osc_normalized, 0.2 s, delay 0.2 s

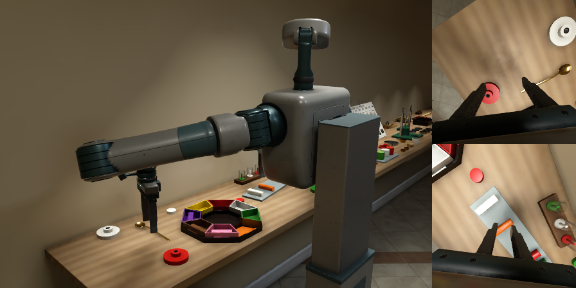R 542 -414 102, -1 1 -100, 79 -61 -1, 34. L 457 344 122, -1 0 -100, 94 -35 0, 95. Base. Camera -639 1086 764, 69 -68 -26, -71 -71 -1

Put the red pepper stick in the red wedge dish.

[0.059, -0.319, -0.009, 0.001, 0.009, -0.336, 0.47, 0.000, -0.002, 0.001, 0.000, 0.000, 0.000, -0.48, 0.000, 0.000, 0.000]
